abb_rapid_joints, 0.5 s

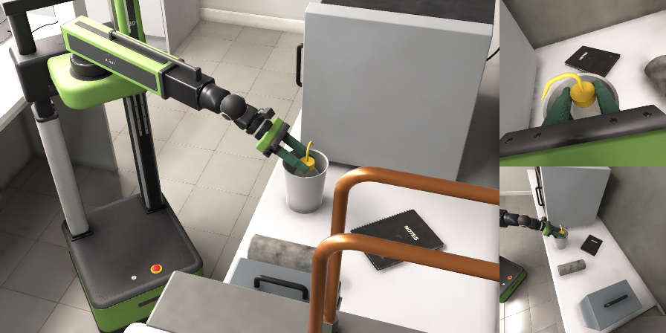R joints -24 107 25 -35 -30, 793 391 1157, 66 55 -51, 64 -77 0, 42. Torso joints 788. Camera 1933 -333 2310, -68 33 -65, 45 89 -3
MoveAbsJ [-23.6,106.8,25.2,-34.5,-29.7], vmax, fine, tool0;
g_MoveTo 41.5;
Set_torso [788.5];

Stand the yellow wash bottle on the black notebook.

MoveAbsJ [-23.6,106.3,25.4,-34.3,-29.8], vmax, fine, tool0;
g_MoveTo 32.5;
Set_torso [804.7];
